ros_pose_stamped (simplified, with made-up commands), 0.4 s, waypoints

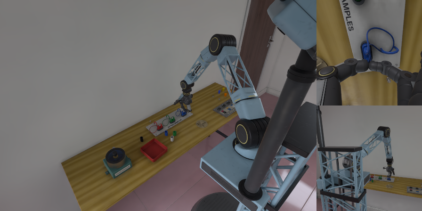R 727 -224 55, 7 -2 -100, 98 -17 7, 0, tips 0 -13 157, 30 116 164, 0 8 158, -30 116 164. Base. Camera -171 717 1051, 65 -48 -59, -62 -79 -5
pose: {position: {x: 0.7271, y: -0.2236, z: 0.0555}, orientation: {x: 0.765, y: 0.643, z: 0.020, w: 0.028}}
gripper: {position: 0.0000}
thumb: {thumb_x: 0.0000, thumb_y: -0.0127, thumb_z: 0.1570}
index: {index_x: 0.0303, index_y: 0.1165, index_z: 0.1636}
middle: {middle_x: 0.0000, middle_y: 0.0080, middle_z: 0.1575}
ring: {ring_x: -0.0303, ring_y: 0.1158, ring_z: 0.1640}
base: {forward: 0.0000, left: 0.0000, turn_left: 0.000}

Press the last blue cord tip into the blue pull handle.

pose: {position: {x: 0.7256, y: -0.2247, z: 0.0599}, orientation: {x: 0.766, y: 0.643, z: 0.020, w: 0.026}}
thumb: {thumb_x: 0.0000, thumb_y: -0.0081, thumb_z: 0.1559}
index: {index_x: 0.0303, index_y: 0.1162, index_z: 0.1639}
middle: {middle_x: 0.0000, middle_y: 0.0012, middle_z: 0.1574}
ring: {ring_x: -0.0303, ring_y: 0.1156, ring_z: 0.1641}
base: {forward: 0.0000, left: 0.0000, turn_left: -0.001}
